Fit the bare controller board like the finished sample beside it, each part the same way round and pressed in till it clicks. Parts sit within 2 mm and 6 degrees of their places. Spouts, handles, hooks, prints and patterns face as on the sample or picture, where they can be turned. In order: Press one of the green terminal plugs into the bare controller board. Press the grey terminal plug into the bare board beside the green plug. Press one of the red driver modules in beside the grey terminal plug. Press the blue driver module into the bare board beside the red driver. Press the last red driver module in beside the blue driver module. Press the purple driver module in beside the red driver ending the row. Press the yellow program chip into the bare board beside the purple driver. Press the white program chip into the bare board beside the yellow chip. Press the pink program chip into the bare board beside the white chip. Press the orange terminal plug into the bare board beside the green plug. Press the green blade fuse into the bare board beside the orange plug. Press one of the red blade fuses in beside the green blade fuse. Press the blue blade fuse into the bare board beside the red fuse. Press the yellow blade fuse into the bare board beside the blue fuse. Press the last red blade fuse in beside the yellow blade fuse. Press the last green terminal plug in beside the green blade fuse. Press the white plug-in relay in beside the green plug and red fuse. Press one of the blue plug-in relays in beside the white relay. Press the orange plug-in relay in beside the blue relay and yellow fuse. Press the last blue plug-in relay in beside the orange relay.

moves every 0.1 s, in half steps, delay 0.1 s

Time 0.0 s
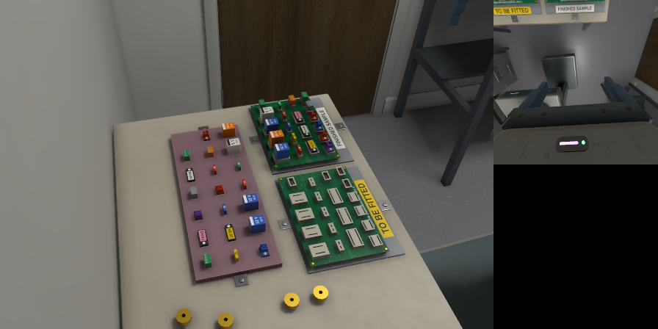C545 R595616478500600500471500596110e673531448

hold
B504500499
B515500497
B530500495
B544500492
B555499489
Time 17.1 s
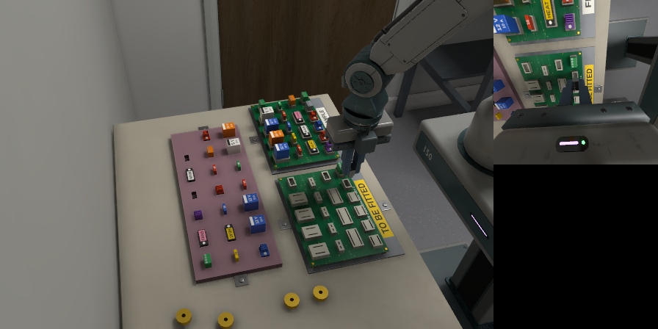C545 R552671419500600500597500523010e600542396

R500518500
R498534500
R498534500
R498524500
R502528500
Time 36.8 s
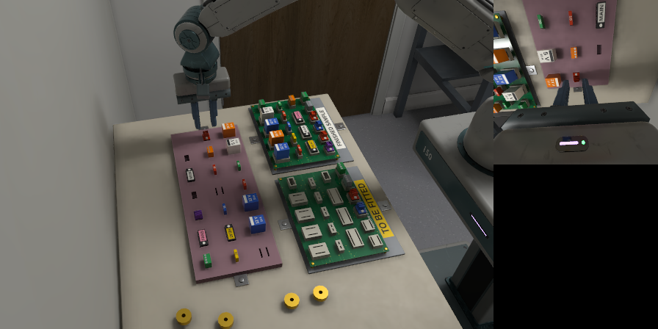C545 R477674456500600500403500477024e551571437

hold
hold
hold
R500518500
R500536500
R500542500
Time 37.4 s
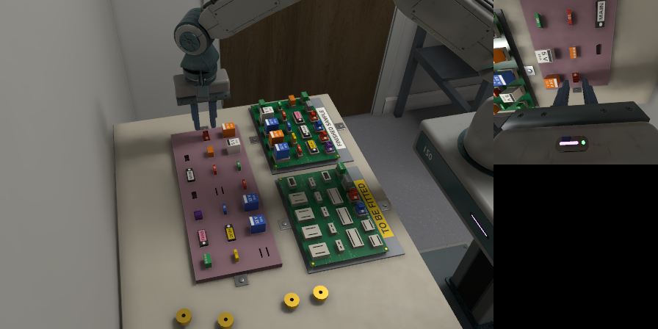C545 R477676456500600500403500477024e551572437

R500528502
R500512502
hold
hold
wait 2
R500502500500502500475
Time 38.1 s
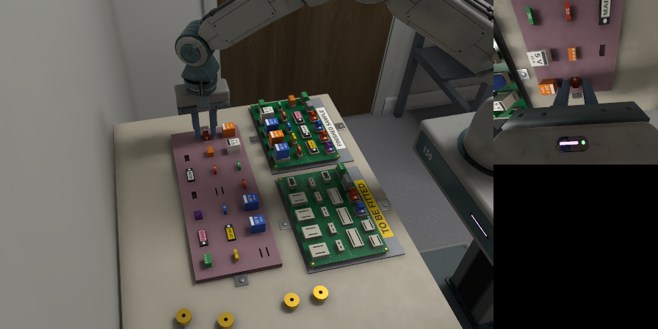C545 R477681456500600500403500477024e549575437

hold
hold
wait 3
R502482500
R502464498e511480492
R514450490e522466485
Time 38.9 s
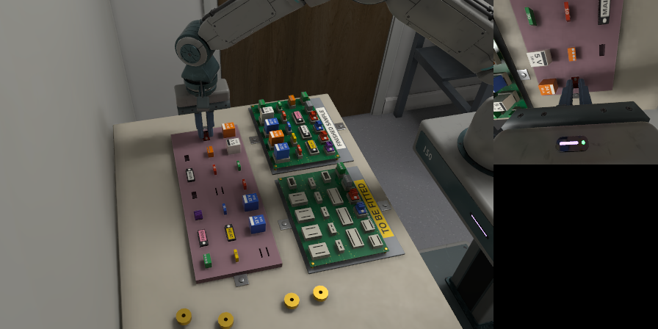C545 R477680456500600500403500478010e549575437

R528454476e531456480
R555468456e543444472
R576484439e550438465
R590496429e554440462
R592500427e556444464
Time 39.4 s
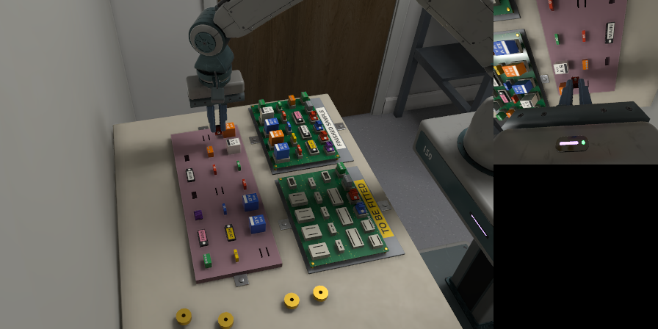C545 R487671449500600500402500478010e558563432

R592500427e556450464
R592500427e556454466
R592500427e555458468
R592500427e555462470
R592500427e555466470
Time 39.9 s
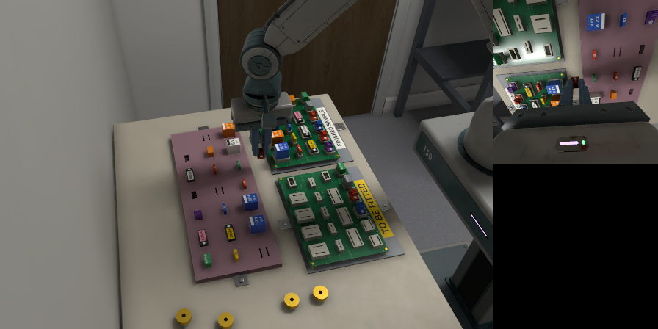C545 R510671430499600500402500478010e572550423

R592500427
R592500427
R592500427
R592500427
R592500427
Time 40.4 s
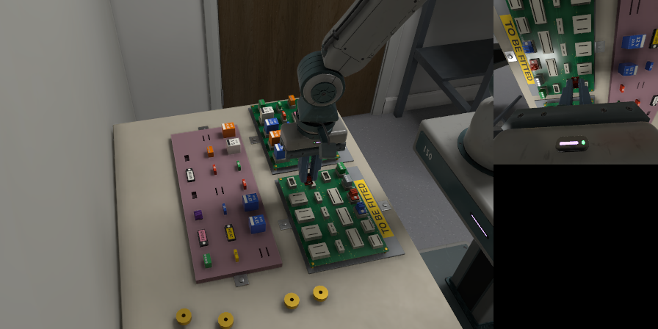C545 R533671412500600500402500478010e586542416

R592500427
R587500430
R571500444
R550500461
R525500480
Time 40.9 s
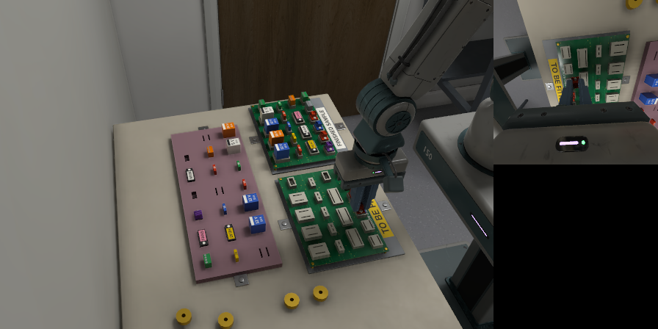C545 R555671395500600500403500478010e599538411

hold
hold
R498500500500498500500
hold
hold
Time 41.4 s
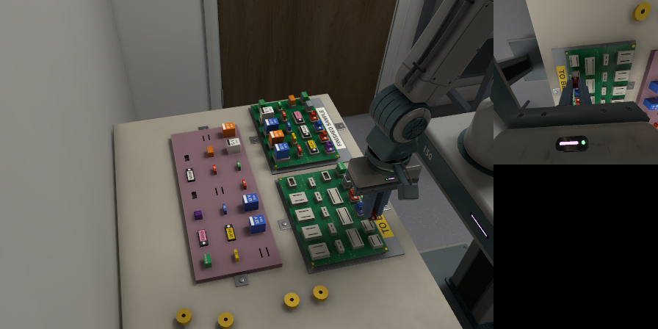C545 R559671393500600500403500477010e601537411

R500518502
R500532502
R500534500
R498522500
R500524500
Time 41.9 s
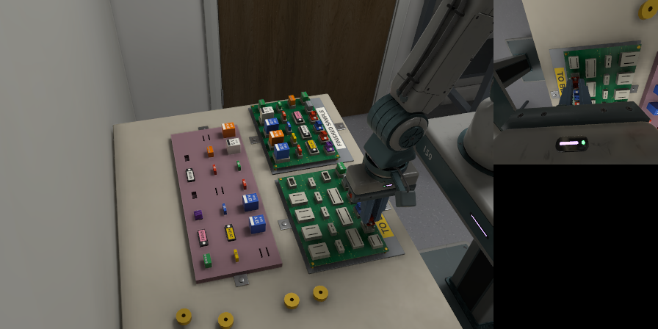C545 R558676393500600500403500477010e596539408

R500534500
R500528498
R500514498
R500506498
R500500498
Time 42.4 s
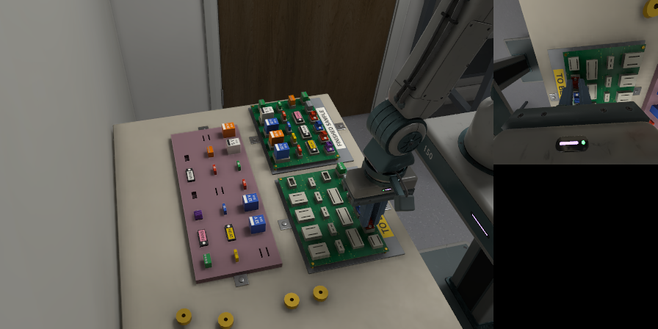C545 R559678393500600500403500477010e594540407

hold
hold
R500520500
R500536500
R500528500e478514483
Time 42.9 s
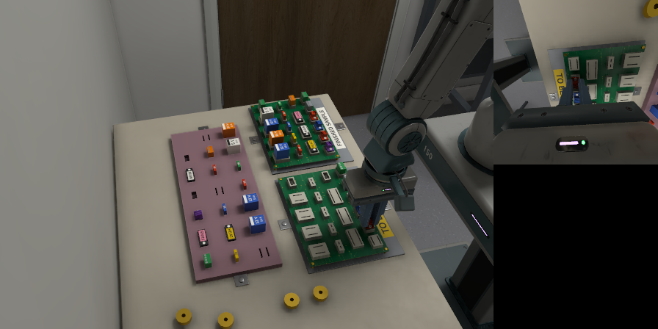C545 R559678393499600500403499477010e594540407

R500516500e494508489
R496502497500500500500
hold
hold
hold
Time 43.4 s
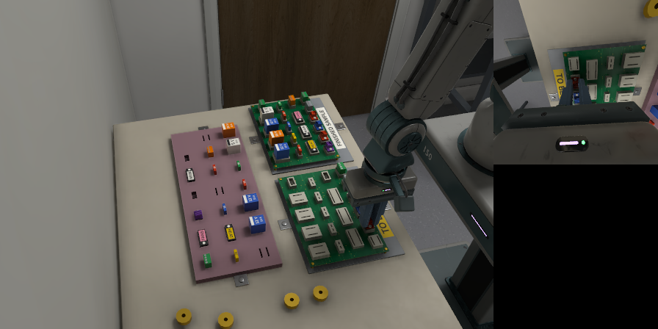C545 R559678393500600500403500477010e594540408

hold
R496502499
R498500500500500500510
R498500500500500500508
hold
R500490500
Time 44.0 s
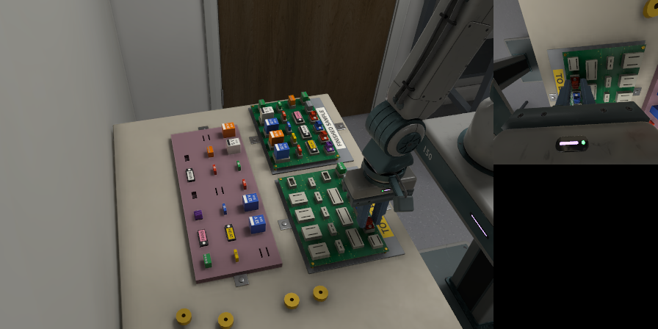C545 R558678393500600500403500477018e594540408

R500480500
R500478500
hold
hold
hold
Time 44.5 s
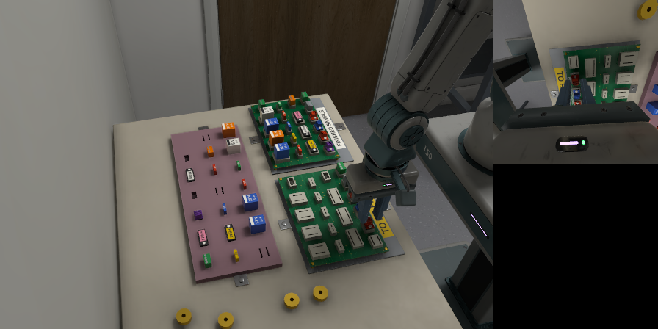C545 R558675393500600500403500477018e597539409

R500500500500500500481
hold
hold
hold
R500502500
R500508500
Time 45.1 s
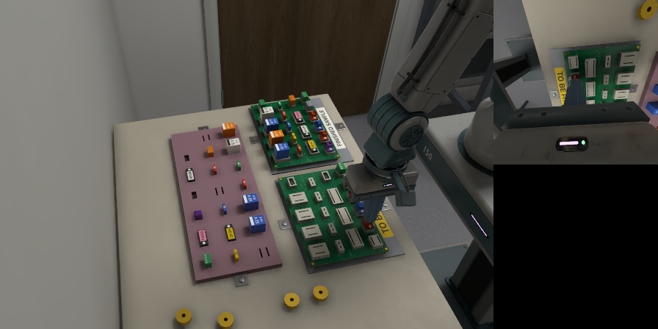C545 R558675393500600500403500477000e597539409

R500518500
R500532500
R500534502
R500520502
R502506502
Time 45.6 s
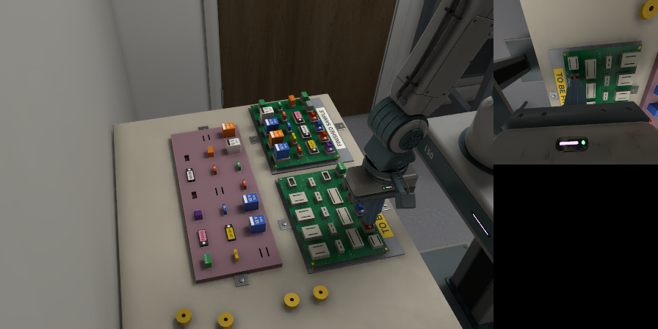C545 R558677393499600500403499477000e595540408

R502504500
hold
hold
R500496502500500500525
R496488501
R475484502
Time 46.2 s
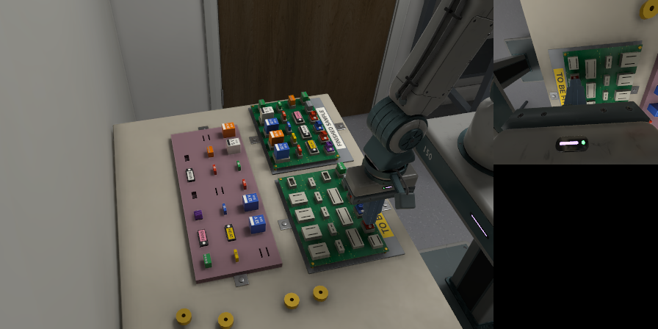C545 R558676393500600500403500477000e596539409

R449486504
R418494508
R397498511
R385500511
R383500510
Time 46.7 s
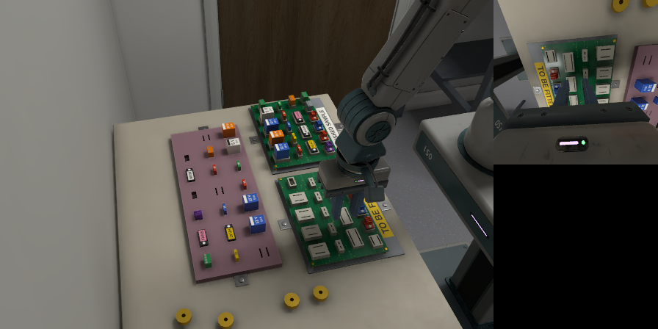C545 R544674394500600500403500477025e590542409

R383500510500500500500e436536492
R385500511e436540492
R383500510e438544495
R385500511
R385500511
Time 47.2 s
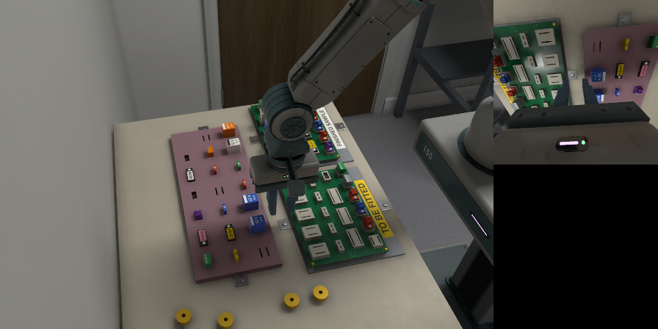C545 R515674396500600500403500477025e574551408

R385500509
R383500510
R387500511
R410500508
R439500505
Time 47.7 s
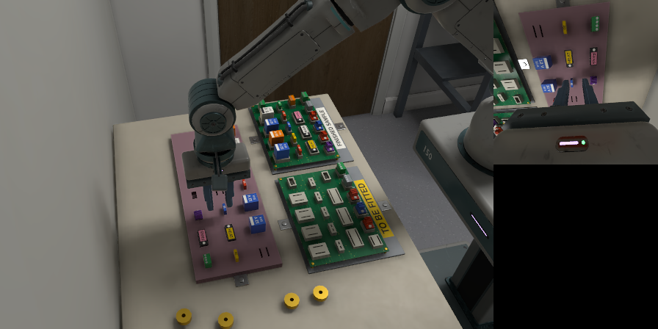C545 R486674399500600500403501477025e558566410

R469498501
hold
R498500500
hold
hold
hold
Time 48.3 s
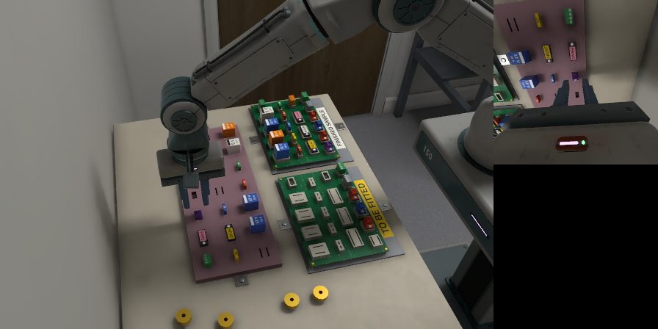C545 R477674399500600500403500477025e553572410

hold
R502518500
R504536501
R502542500
R500528500
hold
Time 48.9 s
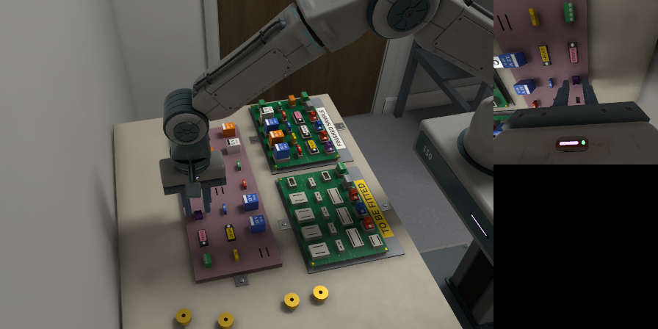C545 R477680399500600500403500477025e552574410

R502504500
R500500500
hold
hold
R500502500498502500475
hold
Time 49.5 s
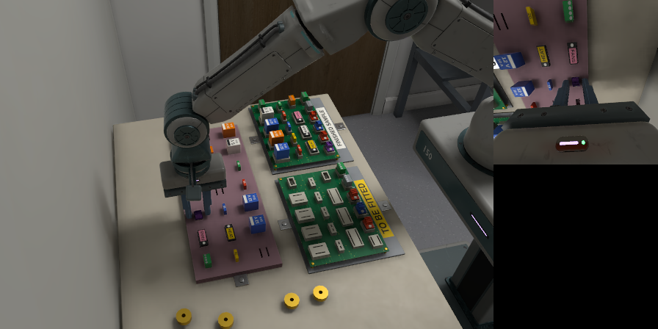C545 R478681399500600500403500477022e551575410

R500502502500500500500
hold
R500502500
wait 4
R500482500
R502464500500504500500e513480494
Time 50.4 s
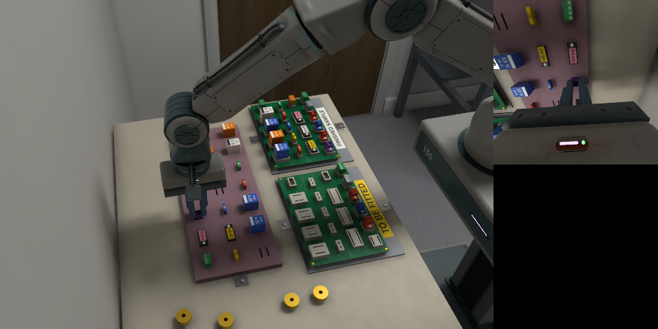C545 R478681400500600500403500477010e551575410

R514450498500524500500e526466488
R535456493500548500500e536458479
R565470488500578500500
R588484481500598500500
R604494479500610498500
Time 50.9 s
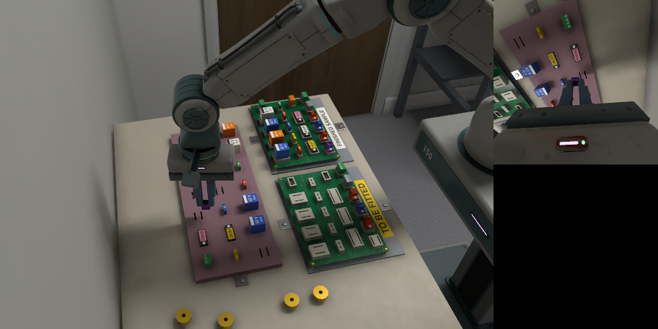C545 R484672399499600500400499507010e558566406

R607498478500612498500
R608500480500612498500e572458452
R608500480500612498500e574464453
R608500480500612498500
R606502480500612498500
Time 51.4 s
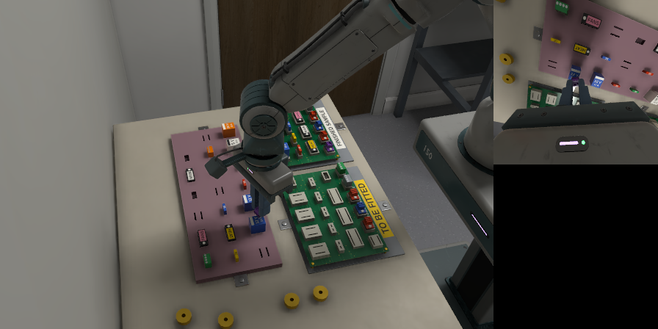C545 R510671394499600500449500586010e576554396

R606502480500612498500
R607500478502612498500
R607500478502612498500
R607500478500612500500e583482472
R606500480500612500500e587484475
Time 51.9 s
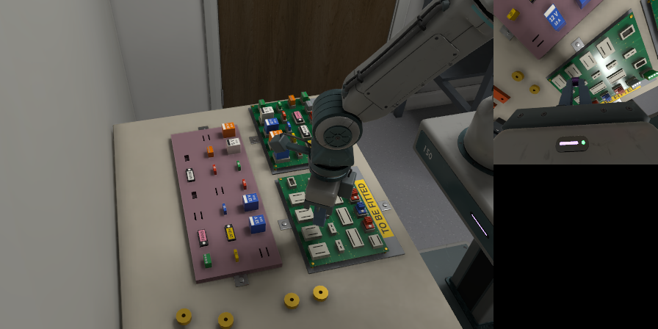C545 R537671388500600500542500591010e596547388

R604500481500608498500e586486481
R583500484500592498500e569492484
R558500489500570498500
R529500494500540500500
R510502498500516500500
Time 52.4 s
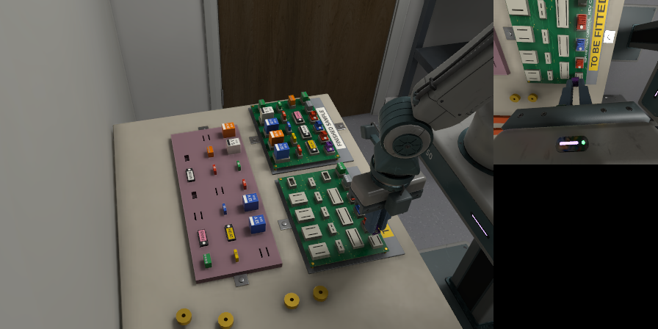C545 R559671385500600500596500530010e614544384

R500500500
hold
hold
R498516500
R498532500
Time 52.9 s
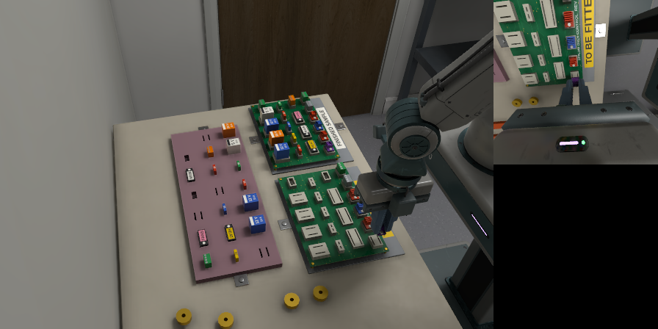C545 R561671384500600500597500523010e616544383

R498532500
R500524500
R500528500
R502538500
R502528500
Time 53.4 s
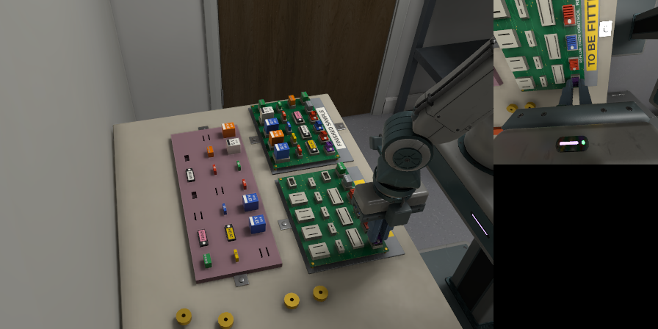C545 R561678384499600500597501523011e611547380

R502514500
R502506500
R502502500
R500500500
hold
hold
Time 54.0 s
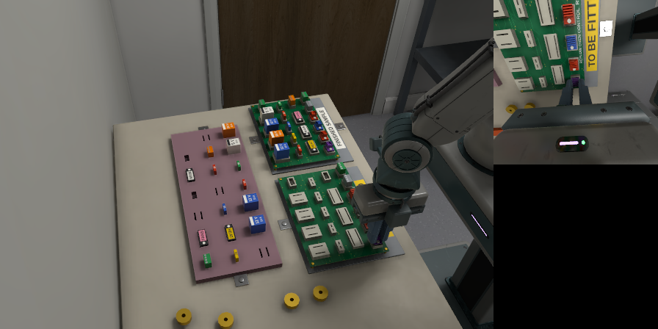C545 R561678384499600500597501523010e610547380

R500520500
R502534500
R500528500
R502516500
R496502497500500500500
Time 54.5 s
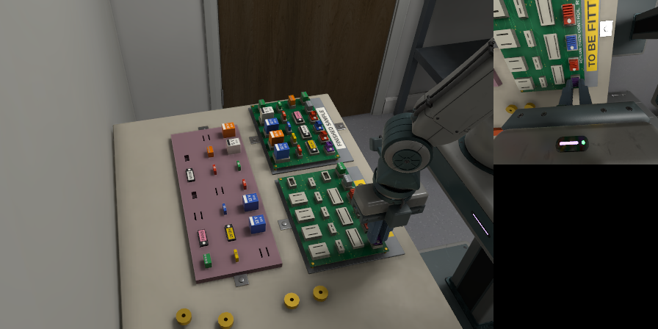C545 R561678384499600500597501523010e610547380

hold
hold
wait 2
R496502499
R498500500
R500498502
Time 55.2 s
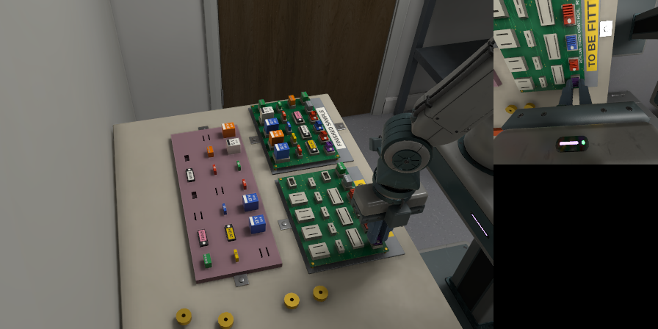C545 R561678384499600500597501523010e610547380

R500498502500500500510
R500498502500500500508
hold
hold
R500498500
R500488500
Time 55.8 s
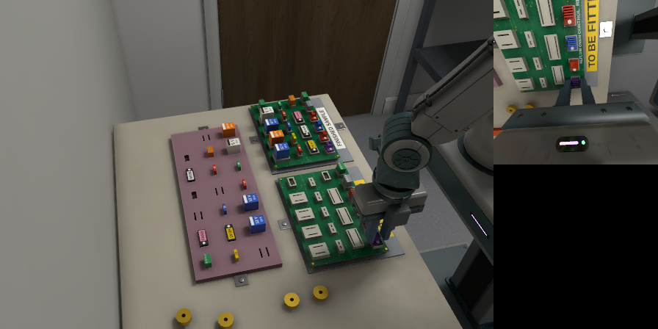C545 R560678384499600500597501523018e610547380

R500478500
R500482500
hold
R500500500500500498500
hold
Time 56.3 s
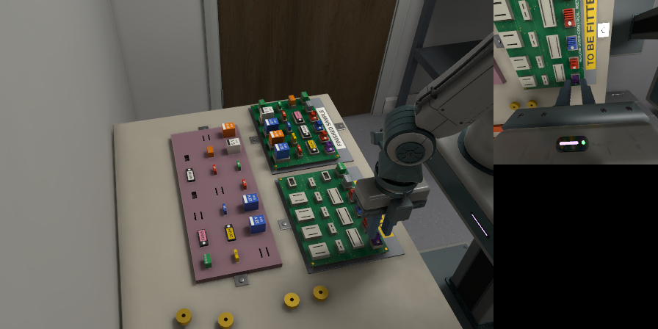C545 R560675384499600500597501523018e612545382

hold
R500500500500500500481
hold
hold
hold
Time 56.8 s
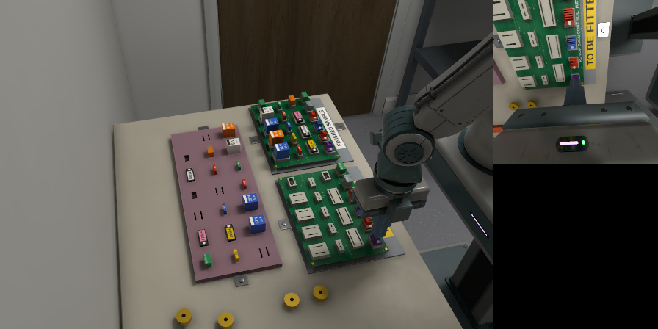C545 R561675384500600500597500523000e612545382

hold
R500504500
R500510500
R500524500
R500538500
R500526502
R500510502
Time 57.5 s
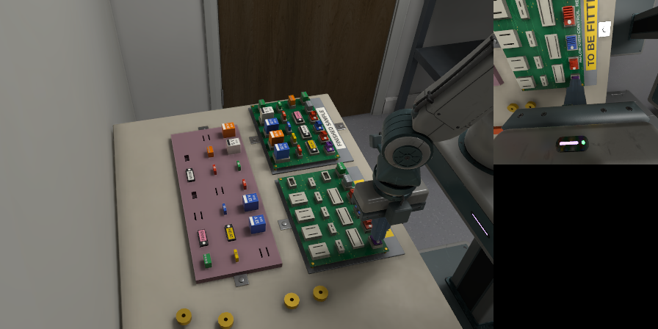C545 R561677384500600500597500523000e610546381

R500502502
hold
hold
R500500502500500500525
R500494502
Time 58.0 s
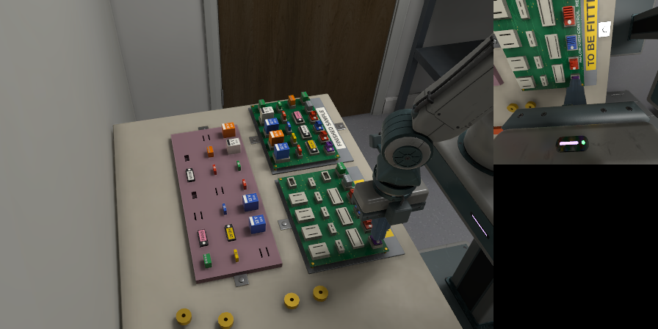C545 R561676384500600500597500523000e611546381

R496486501
R476484500
R451488503
R420494508
R400498509
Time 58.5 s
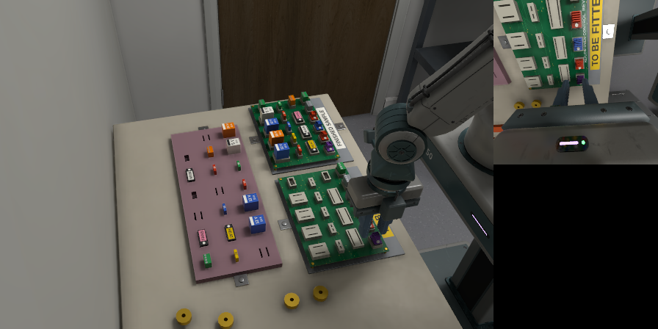C545 R556674385500600500597500523025e610546381

R389500509e430540471
R387500509e429544475
R387500509e428544483
R387500511e427546491
R387500511e428548495
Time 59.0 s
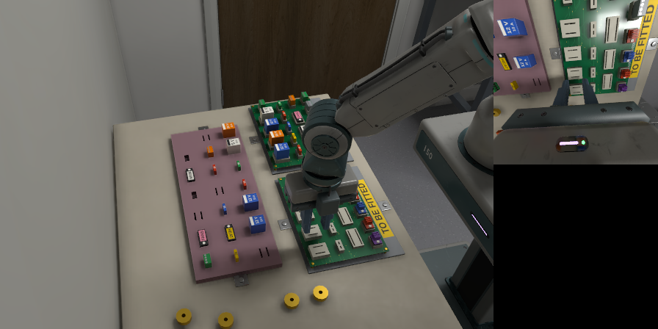C545 R529674387501600500597499523025e593556376

R387500509e427550499
R387500509e427552503
R391500510e430552508
R414502507e444544510
R441500505e462532508
